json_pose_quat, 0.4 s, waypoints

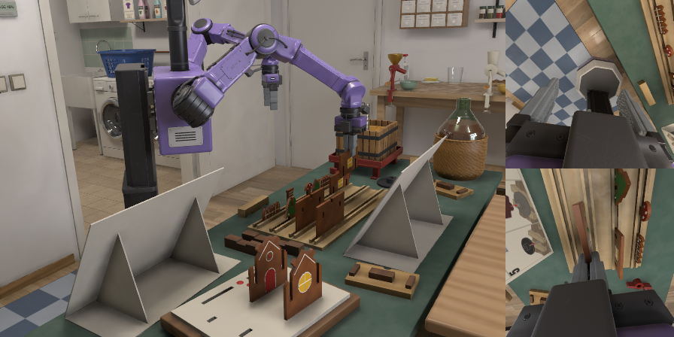R 606 -203 192, 1 0 -100, -70 72 -1, 8. L 424 165 309, 0 -1 -100, -1 -100 1, 94. Camera -14 -1664 625, 18 94 -29, 98 -20 -4
{"right": {"position": [0.606, -0.203, 0.192], "rotation": [0.004, -0.375, 0.927, -0.002], "gripper": 0.008}, "left": {"position": [0.424, 0.165, 0.309], "rotation": [0.003, 1.000, -0.006, -0.001], "gripper": 0.094}}

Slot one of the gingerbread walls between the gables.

{"right": {"position": [0.512, -0.328, 0.224], "rotation": [0.000, -0.511, 0.860, 0.000]}, "left": {"position": [0.423, 0.164, 0.309]}}
